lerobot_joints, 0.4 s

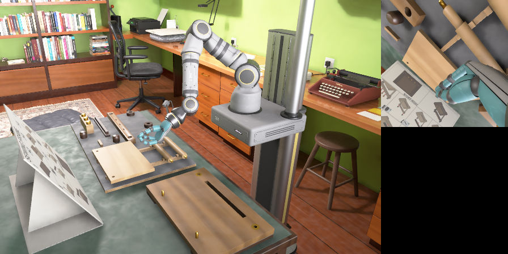R joints 41 48 49 129 -162 48 -44, 558 26 110, 99 0 12, 12 0 -99, 0, tips 12 36 104, 18 43 106, 4 44 105. Torso joints 592. Base. Camera 900 1014 620, -44 -79 -42, -87 49 0
{"j1.pos": 41.4, "j2.pos": 47.5, "j3.pos": 49.1, "j4.pos": 128.9, "j5.pos": -162.0, "j6.pos": 48.4, "j7.pos": -43.5, "grip.pos": 0, "thumb_x.pos": 11.7, "thumb_y.pos": 35.9, "thumb_z.pos": 104.2, "index_x.pos": 17.7, "index_y.pos": 42.7, "index_z.pos": 105.7, "middle_x.pos": 3.5, "middle_y.pos": 44.4, "middle_z.pos": 104.7, "t1.pos": 591.5, "forward.pos": 0.0, "left.pos": 0.0, "turn_left.pos": 0.0}

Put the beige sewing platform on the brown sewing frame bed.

{"j1.pos": 44.2, "j2.pos": 45.8, "j3.pos": 53.9, "j4.pos": 125.6, "j5.pos": -142.6, "j6.pos": 37.7, "j7.pos": -60.1, "grip.pos": 39, "thumb_x.pos": 11.8, "thumb_y.pos": 15.5, "thumb_z.pos": 104.4, "index_x.pos": 18.8, "index_y.pos": 63.7, "index_z.pos": 106.6, "middle_x.pos": 3.5, "middle_y.pos": 62.2, "middle_z.pos": 104.8, "t1.pos": 592.2, "forward.pos": 0.2, "left.pos": -0.1, "turn_left.pos": 0.0}
